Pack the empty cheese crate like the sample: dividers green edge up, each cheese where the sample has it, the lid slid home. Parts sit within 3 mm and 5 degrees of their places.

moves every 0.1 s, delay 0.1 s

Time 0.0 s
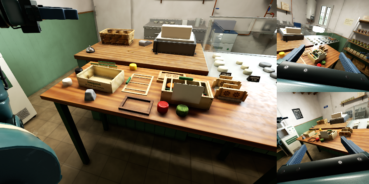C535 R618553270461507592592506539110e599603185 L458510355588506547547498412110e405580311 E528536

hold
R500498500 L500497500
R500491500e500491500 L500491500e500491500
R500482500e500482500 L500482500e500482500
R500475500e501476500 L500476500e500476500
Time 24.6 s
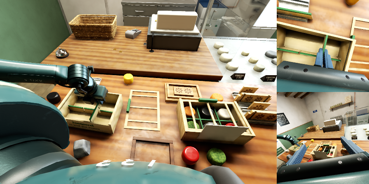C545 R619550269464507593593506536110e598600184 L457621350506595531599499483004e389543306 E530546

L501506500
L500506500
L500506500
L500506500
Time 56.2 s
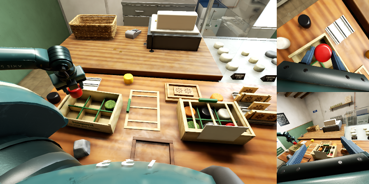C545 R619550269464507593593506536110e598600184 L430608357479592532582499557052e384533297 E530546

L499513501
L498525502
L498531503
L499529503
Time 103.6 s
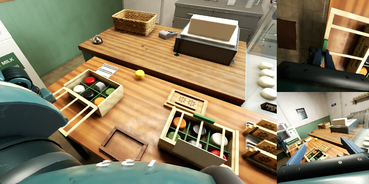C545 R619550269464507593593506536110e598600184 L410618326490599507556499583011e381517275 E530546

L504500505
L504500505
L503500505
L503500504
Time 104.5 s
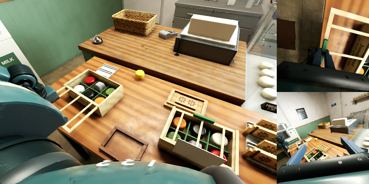C545 R619550269464507593593506536110e598600184 L412618329491599507556499583011e381519277 E530546

L507500510
L513500520
L517501526
L518501526500500500510
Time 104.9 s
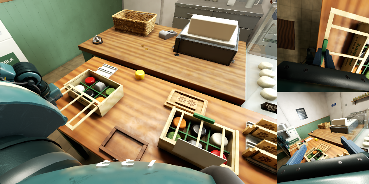C545 R619550269464507593593506536110e598600184 L416618334490599507556500583011e381524283 E530546

L518500526500500500506
L519500527
L520500529
L520499529
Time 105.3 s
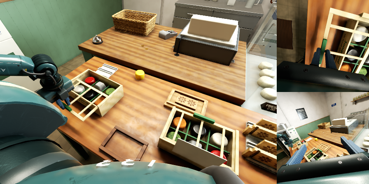C545 R619550269464507593593506536110e598600184 L423618345490599507556500583017e383532294 E530546

L519499528
L517499526
L513499519
L508499513
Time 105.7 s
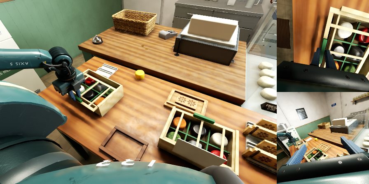C545 R619550269464507593593506536110e598600184 L431618356490599507556500583017e387539302 E530546

L506500509
L505500508
hold
hold
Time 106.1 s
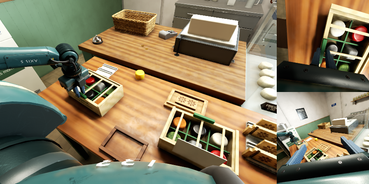C545 R619550269464507593593506536110e598600184 L433618360490599506556500583018e388541305 E530546

L501500502501500499500
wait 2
L500500501
L500498500
L500485500
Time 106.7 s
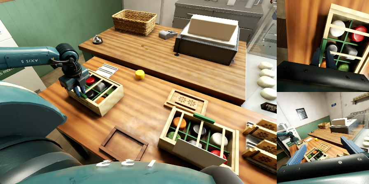C545 R619550269464507593593506536110e598600184 L433617360491599507555499583017e388541305 E530546

L500470498
L501459492
L503458483500500500533
L506465472
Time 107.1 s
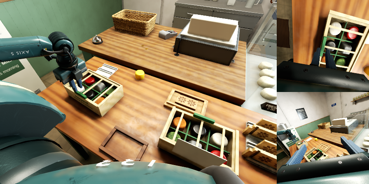C545 R619550269464507593593506536110e598600184 L433603356491599508556499583018e385537300 E530546

L509473463
L510479458e491491479
L510482458
L508486465
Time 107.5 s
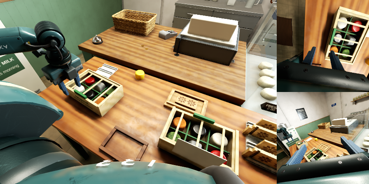C545 R619550269464507593593505536110e598600184 L437593340491599508556499583050e382533292 E530546

L505490475
L503495486
L501498495
hold
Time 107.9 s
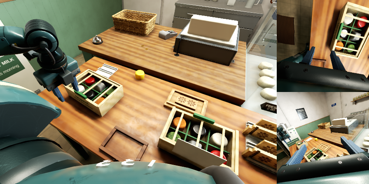C545 R619550269464507593593506536110e598600184 L439591333491599508555499583050e381531288 E530546

hold
hold
hold
hold
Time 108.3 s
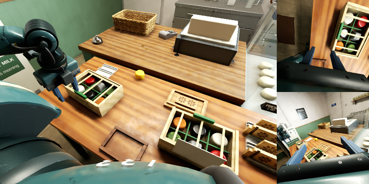C545 R619550269464507593593506536110e598600184 L439591333491599507555499583050e381531288 E530546

hold
hold
hold
hold
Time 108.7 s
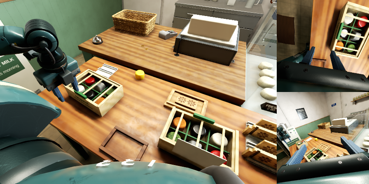C545 R619550269464507593593506536110e598600184 L439591333491599507555499583050e381531288 E530546

done
